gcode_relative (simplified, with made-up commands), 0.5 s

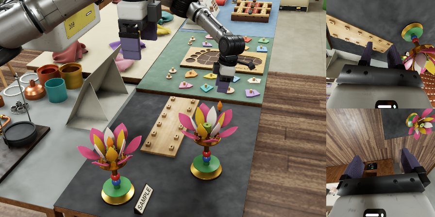R 469 -389 650, 0 0 -100, 0 100 0, 94. L 566 152 247, -17 -6 -98, 30 -95 1, 40. Base. Camera 761 -1086 975, -28 78 -55, 95 31 -5

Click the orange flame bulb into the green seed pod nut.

T2 G91 G1 X-18.8 Y107.4 Z-82.0 A1.7 B-5.7 C-1.3 S39.6
